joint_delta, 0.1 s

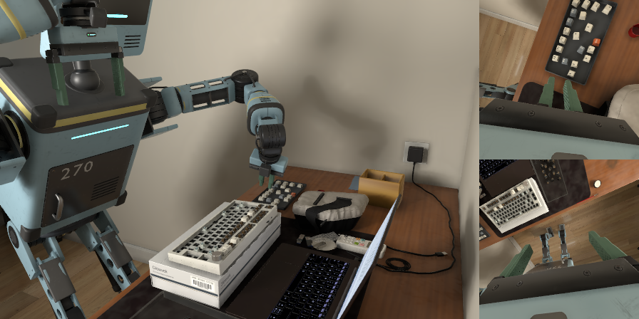R joints 157 32 -78 95 -53 115 -105, 400 -149 1216, 1 0 -100, 0 -100 0, 110. L joints 141 62 -128 109 -87 96 151, 408 424 847, -32 33 -89, 92 33 -21, 19. Torso joints 361. Base. Camera 1073 -561 1319, -59 75 -31, 79 61 -2

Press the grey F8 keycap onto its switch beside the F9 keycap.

R504499501495501504499500 L484620513551391465474500 T497 B500500500
